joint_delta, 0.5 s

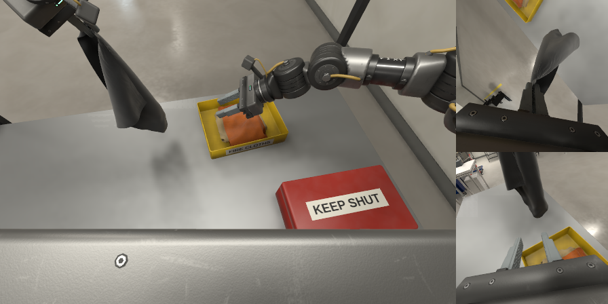R joints 79 30 -97 102 -26 6 71, 523 19 207, 5 83 -55, 100 -5 1, 39. L joints 139 37 -117 125 -73 1 39, 533 277 431, 54 8 -84, -62 72 -33, 3. Torso joints 795. Base. Head 0 61. Camera 116 0 673, 48 0 -87, 0 -100 0

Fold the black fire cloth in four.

R419486529503597461470500 L530475456508526489343497 B500500500
